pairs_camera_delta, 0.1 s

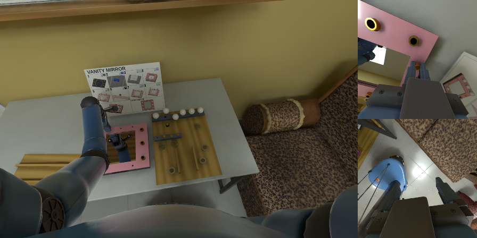R 511 493 595, 0 54 84, 90 37 -24, 94. L -407 54 947, 0 54 84, -35 -79 51, 13. Base. Camera 884, 0 -54 -84

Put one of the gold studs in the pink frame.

R: position x=+0 y=+0 z=+0 | L: position x=+0 y=+0 z=+0 rotation rx=+0.1 ry=+0.1 rz=+0.0 grip=+13 | base forward=+0 left=+0 turn_left=+0.0
